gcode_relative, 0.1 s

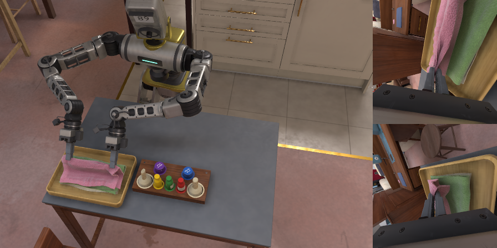R 592 -175 93, 70 9 -71, -70 -9 -71, 4. L 569 16 94, 71 9 -70, -70 -9 -71, 5. Base. Camera 1194 588 1300, -59 -23 -77, -33 94 -3

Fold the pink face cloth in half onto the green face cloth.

T1 G91 G1 X-5.1 Y-0.4 Z-4.9
T2 G91 G1 X-5.4 Y-0.7 Z-5.3 A0.0 B0.0 C0.0 S5.0
